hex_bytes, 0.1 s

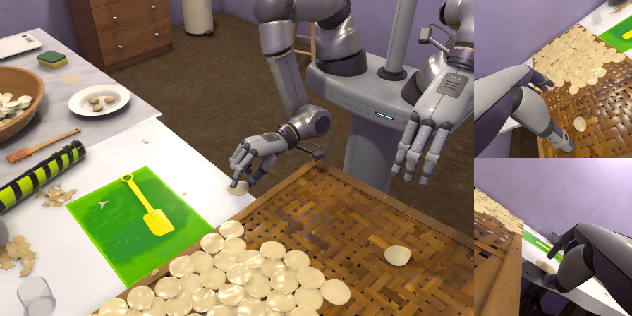R -10 697 782, -57 74 -36, -62 -68 -40, 12, tips 17 27 137, 25 75 138, 6 37 98, -11 31 88. L 300 463 587, 0 100 0, 65 0 76, 106, tips 17 12 136, 28 -115 137, 6 -116 138, -18 -116 134. Camera 710, -2 62 78, 100 2 0

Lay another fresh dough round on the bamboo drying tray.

80080D7E9800800800EBC8008238008017E7800800800800800800800800800800800800800000800800800800800800800800800800800800
